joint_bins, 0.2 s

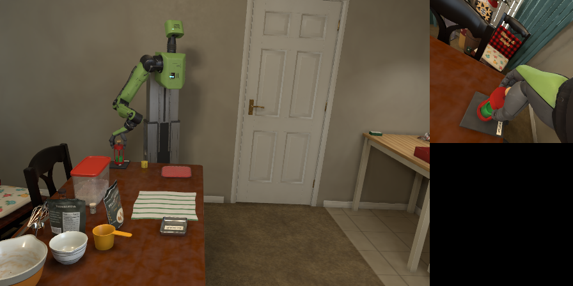R joints -14 32 106 -113 126, 266 -421 130, 1 -3 -100, -56 -83 2, 55, tips 14 11 124, 22 81 125, 4 83 125, -12 77 122. Torso joints 855. Base. Camera 2306 -873 773, -84 47 -28, 47 88 6

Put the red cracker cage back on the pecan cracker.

118 133 137 142 108 164 128 125 128 128 131 128 128 131 128 128 131 128 128 128 128 128
